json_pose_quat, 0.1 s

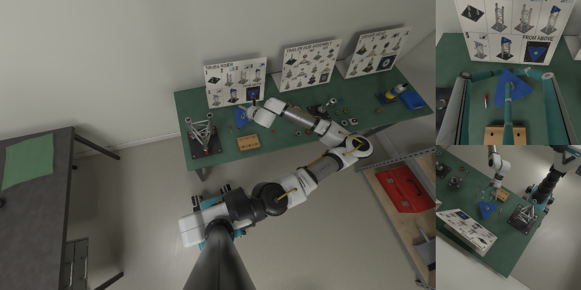R 566 -372 982, 71 -5 -70, -41 -84 -35, 29, tips 0 -22 200, 17 10 199, -19 11 200. Base. Camera 53 -28 1866, 34 -11 -93, -31 -95 0
{"arm": {"position": [0.566, -0.372, 0.982], "rotation": [0.085, -0.884, 0.266, -0.375], "gripper": 0.029, "thumb": [0.000, -0.022, 0.200], "index": [0.017, 0.010, 0.199], "middle": [-0.019, 0.011, 0.200]}, "base": [0.000, 0.000, 0.000]}

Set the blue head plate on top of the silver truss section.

{"arm": {"position": [0.551, -0.373, 0.954], "rotation": [0.078, -0.878, 0.281, -0.380], "gripper": 0.040, "thumb": [0.000, -0.027, 0.200], "index": [0.023, 0.013, 0.199], "middle": [-0.023, 0.013, 0.200]}}
